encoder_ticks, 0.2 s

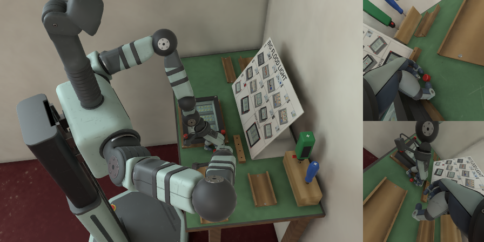R joints 146 56 9 137 14 5 -84, 372 -202 891, 0 0 -100, 62 78 0, 16, tips 14 19 91, 14 59 92, 6 36 62, -8 34 55. L joints 109 -12 36 104 14 28 -26, 423 -85 783, 0 -1 -100, -73 68 -1, 16, tips 14 -19 91, 14 -59 91, 5 -36 62, -8 -34 55. Torso joints 712. Base. Camera 39 -706 1869, 24 59 -77, 88 -46 -8
3713,2690,2152,3606,2203,2108,1095,16,14,19,91,14,59,92,6,36,62,-8,34,55,3291,1913,2455,3234,2210,2365,1754,16,14,-19,91,14,-59,91,5,-36,62,-8,-34,55,712,0,0,2048

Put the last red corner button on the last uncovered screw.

3713,2690,2152,3606,2203,2108,1095,16,14,19,91,14,60,92,6,37,61,-8,34,56,3283,1911,2450,3228,2206,2367,1750,16,14,-19,91,14,-59,91,5,-37,62,-8,-34,55,712,0,0,2048
